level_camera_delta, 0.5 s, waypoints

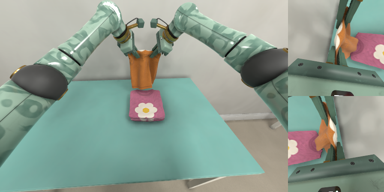R 43 176 540, -51 74 44, -6 -54 84, 7. L -36 175 534, 39 76 52, 6 54 -84, 9. Base. Head -3 41. Camera 461, 0 66 75, 100 0 0

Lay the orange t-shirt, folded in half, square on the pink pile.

R501503508502505493497 L498502509501495508499 B500500500
